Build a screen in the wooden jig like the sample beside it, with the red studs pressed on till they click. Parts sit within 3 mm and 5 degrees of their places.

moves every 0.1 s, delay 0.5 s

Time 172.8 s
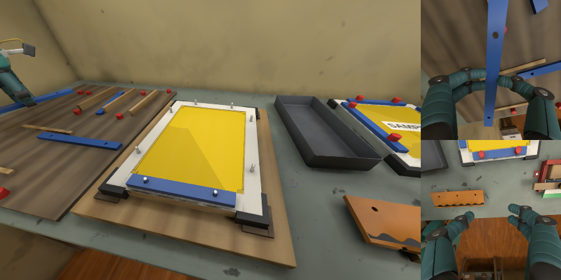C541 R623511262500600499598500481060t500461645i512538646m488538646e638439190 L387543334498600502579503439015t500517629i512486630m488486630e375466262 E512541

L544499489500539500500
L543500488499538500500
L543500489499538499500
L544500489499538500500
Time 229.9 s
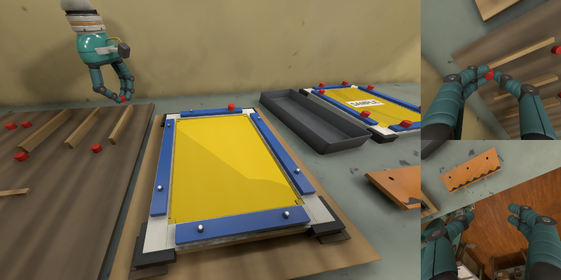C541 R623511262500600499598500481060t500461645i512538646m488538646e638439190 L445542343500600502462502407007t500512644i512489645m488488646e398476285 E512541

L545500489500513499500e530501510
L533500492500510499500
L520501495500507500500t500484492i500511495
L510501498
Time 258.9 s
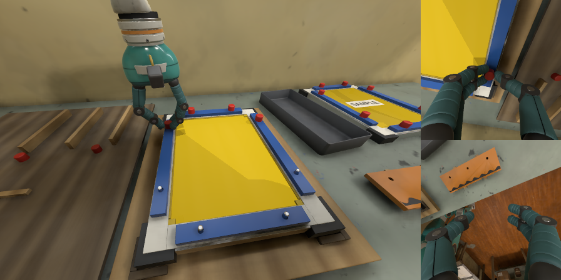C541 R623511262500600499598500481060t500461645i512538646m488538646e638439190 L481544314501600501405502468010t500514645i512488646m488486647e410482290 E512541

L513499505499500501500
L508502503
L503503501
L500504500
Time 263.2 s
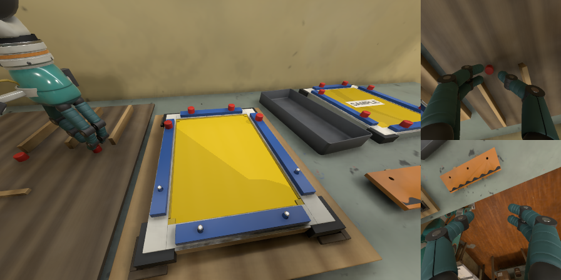C541 R623511262500600499598500481060t500461645i512538646m488538646e638439190 L438551306501600499405501532025t500521645i512480647m488479647e379470267 E512541

Lt500495500i500505500m500505500
Lm500505500
Lt500491496i500508497m500507497
Lt500483492i500513494m500513494
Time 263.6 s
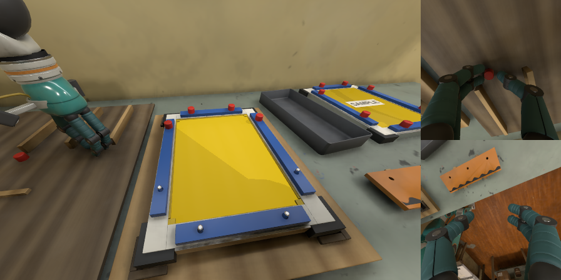C541 R623511262500600499598500481060t500461645i512538646m488538646e638439190 L438555306501600499405501532019t500518645i512482647m488482647e379473267 E512541

Lt500482491i500514494m500513494
L501500499t500484493i500512495
L503492498500501500500
L508483497500502500500
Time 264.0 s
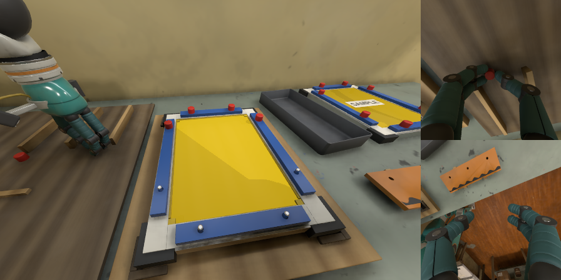C541 R623511262500600499598500481060t500461645i512538646m488538646e638439190 L438555306501600500405501532011t500515646i512487647m488487647e379473267 E512541

L521472492500506500500e505489508
L536467485500511500500
L549470478500514500500
L557478475500516500500
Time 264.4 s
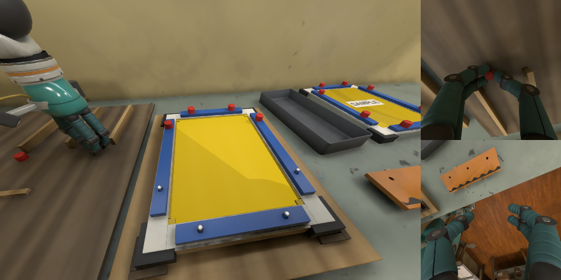C541 R623511262500600499598500481060t500461645i512538646m488538646e638439190 L439555306501600499405501532007t500512644i512489646m488488646e379473267 E512541

L560488474499517500500t500486494i500511496m500511496
L561496474499518500500
L561500473500518500500
L560501473500517500500t500487494
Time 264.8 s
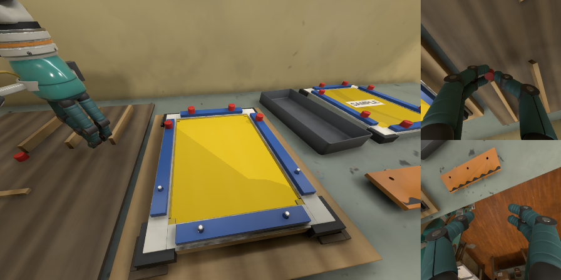C541 R623511262500600499598500481060t500461645i512538646m488538646e638439190 L447544302501600499409501540007t500512644i512489646m488488646e382469271 E512541

L560500474500517500500
L561500474499518500500t500488495i500510496m500511496
L561500473499518499500m500510496
L560501474500517499500
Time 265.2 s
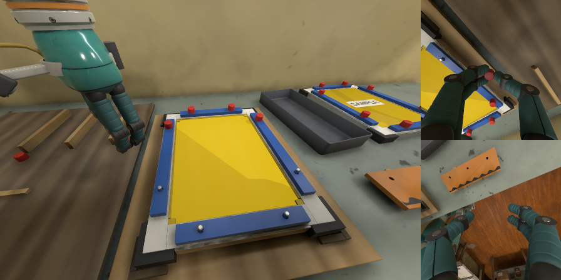C541 R623511262500600499598500481060t500461645i512538646m488538646e638439190 L472538292501600499421501562007t500512644i512489646m488488646e398476285 E512541

L556501475500516500500t500488495i500509496
L550500478500514500500
L538500483500511499500
L527500488500508499500t500489495m500509496
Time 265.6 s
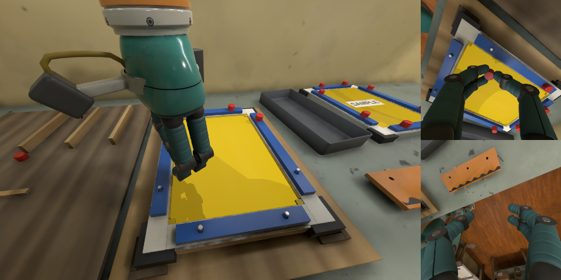C541 R623511262500600499598500481060t500461645i512538646m488538646e638439190 L498538280500600498440501580007t500512644i512489646m488488646e425483296 E512541

L514502493500505499500
L506504497
L501505500
L500505500
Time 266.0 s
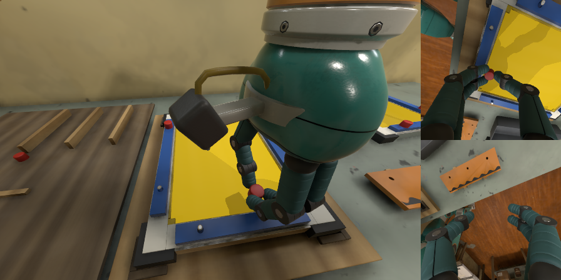C541 R623511262500600499598500481060t500461645i512538646m488538646e638439190 L522538270500600498461501592007t500513645i512489646m488488646e453484297 E512541

L500504500
hold
hold
hold
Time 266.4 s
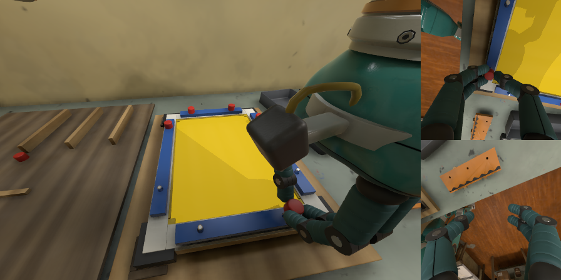C541 R623511262500600499598500481060t500461645i512538646m488538646e638439190 L530539266500600498468502595007t500513645i512489646m488488646e461485295 E512541

L500502500
L499504501
L499504501
L500503500
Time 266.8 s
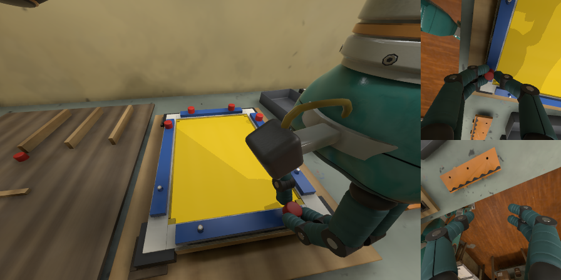C541 R623511262500600499598500481060t500461645i512538646m488538646e638439190 L530541266500600498468502595007t500513645i512489646m488488646e461485295 E512541

L500504500
L500504500
hold
hold
hold
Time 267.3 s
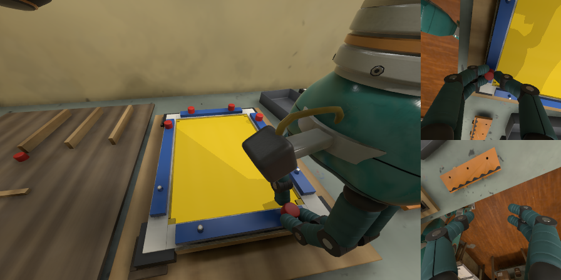C541 R623511262500600499598500481060t500461645i512538646m488538646e638439190 L530542267501600498468502595007t500513645i512489646m488488646e461486295 E512541

Lt500494497i500505498m500505498
L500501499t500499500i500501500m500501500
Lt500501500i500498500m500498500
Lt500502500i500497500m500497500
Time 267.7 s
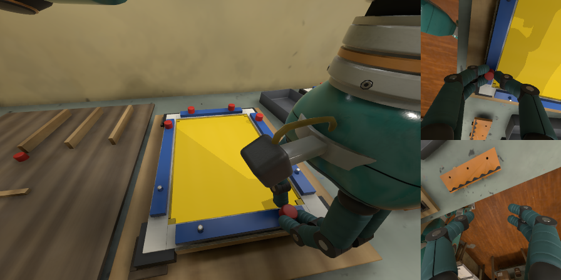C541 R623511262500600499598500481060t500461645i512538646m488538646e638439190 L530543267501600498468502595007t500513645i512489646m488488646e461487295 E512541

L500500500t500503500i500496500m500496500
Lt500506500i500493500m500494500
Lt500506500
Lt500504500i500495500
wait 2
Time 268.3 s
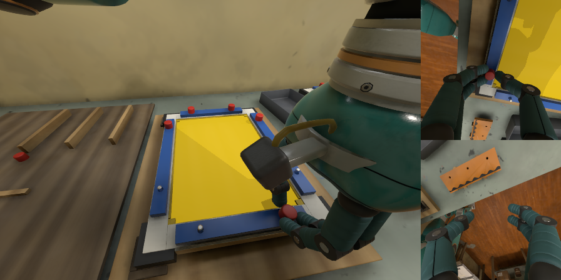C541 R623511262500600499598500481060t500461645i512538646m488538646e638439190 L530543266501600498468502595011t500515645i512487646m488486646e461487295 E512541

Lm500499500
L500501500
L500499500
L500494500
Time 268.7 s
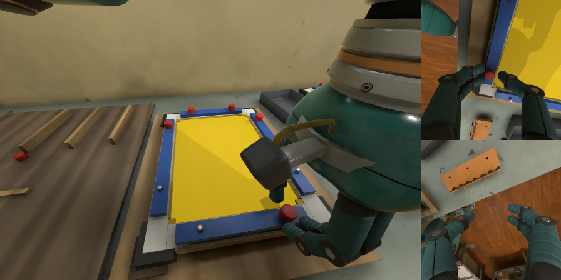C541 R623511262500600499598500481060t500461645i512538646m488538646e638439190 L530543266501600498468502595023t500521645i512481646m488481646e461487295 E512541

L501490498
L503490493501500500500
L504493488
L505497486
L503500489
L502502494
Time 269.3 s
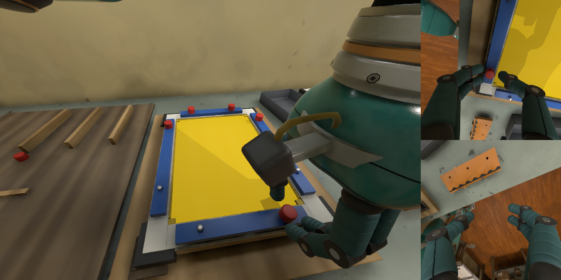C541 R623511262500600499598500481060t500461645i512538646m488538646e638439190 L530542266501600498468502595025t500521645i512480646m488480646e461486295 E512541

L500504498
L500506500
L499509501500500501500
L499512501t500501501
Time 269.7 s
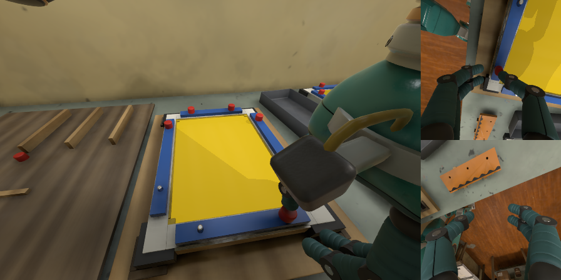C541 R623511262500600499598500481060t500461645i512538646m488538646e638439190 L532540262501600499468501595025t500521645i512480646m488480646e464485295 E512541

L498515501
L498517500t500503503
L499517499
Lt500506505
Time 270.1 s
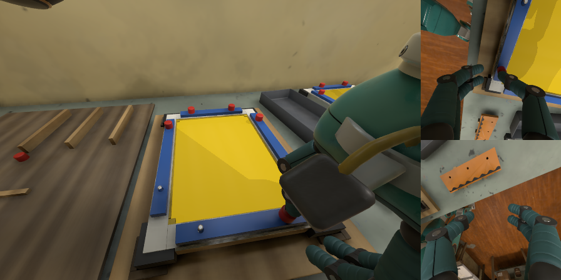C541 R623511262500600499598500481060t500461645i512538646m488538646e638439190 L532540261501600500468500595024t500520644i512480646m488480646e465486294 E512541

L499517498t500507505
Lt500508506
Lt500509506
L499513498t500510506
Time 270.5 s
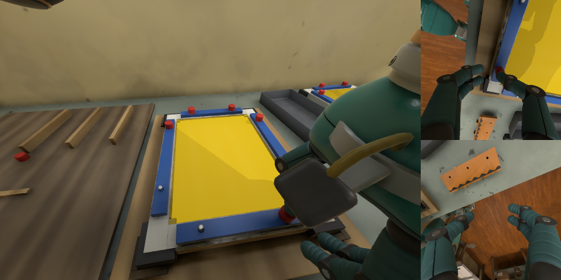C541 R623511262500600499598500481060t500461645i512538646m488538646e638439190 L532541262500600502468498595021t500517642i512480646m488480646e465486294 E512541

L499507498t500511506
L496502500497499500500t500511506
L491497503497498499500t500511505
L477496508498494500500
L461497514498489500500t500503500
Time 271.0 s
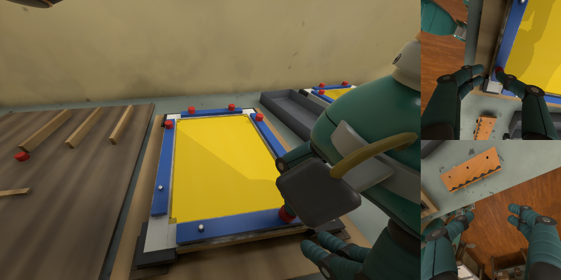C541 R623511262500600499598500481060t500461645i512538646m488538646e638439190 L532541262500600503468498595021t500517643i512480646m488480646e466486294 E512541

L448499518499486499500t500495497
L440500521499484499500t500493496
L437501522499483500500
L436501523499482501500
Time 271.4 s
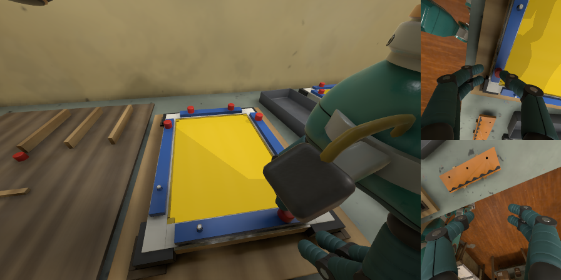C541 R622511262500600499598500481060t500461645i512538646m488538646e637439190 L529539262500600500466500594030t500527649i512480646m488480646e464485295 E512541

L435501523500482501500
L436500523500482500500
L437502522500483500500
L439507521499483500500
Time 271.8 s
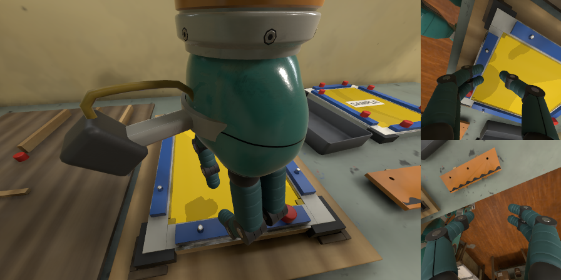C541 R623511262500600500598500481060t500461645i512538646m488538646e638439190 L507539270501600499447501585026t500523646i512480646m488480646e440485297 E512541

L447512519499485501500
L458515516500488501500
L471516510500492500500
L484514505500496500500
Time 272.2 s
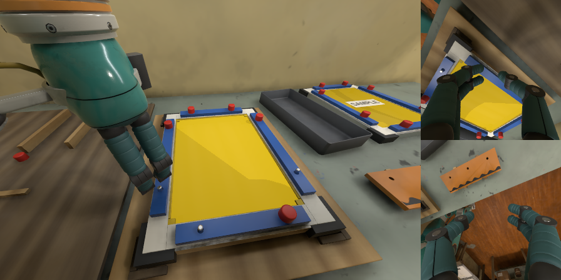C541 R623511262500600500598500481060t500461645i512538646m488538646e638439190 L479539280502600499426502568025t500522645i512480646m488480646e408481290 E512541

L493509502
L498504501
hold
hold
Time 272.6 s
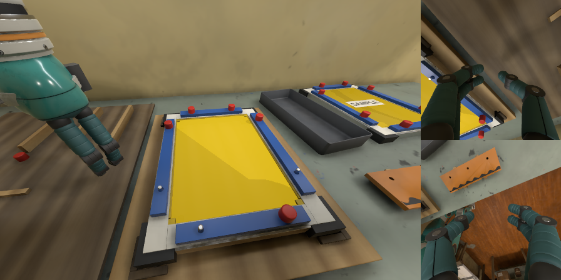C541 R623511262500600500598500481060t500461645i512538646m488538646e638439190 L458544287501600499414502551025t500522645i512480646m488480646e386474275 E512541

hold
hold
B499499503
B497496513
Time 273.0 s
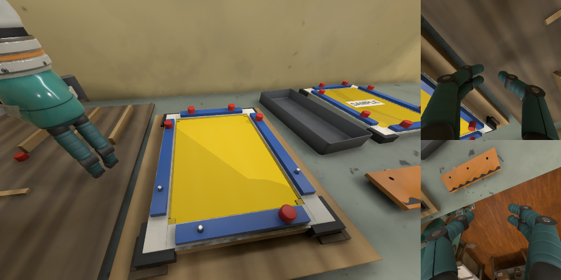C541 R623511262500600499598500481060t500461645i512538646m488538646e638439190 L455547288501600499413502550025t500522645i512480646m488480646e383474272 E512541

B495492528
B492488543
B489484555
B487481564
B487479570
B486479573
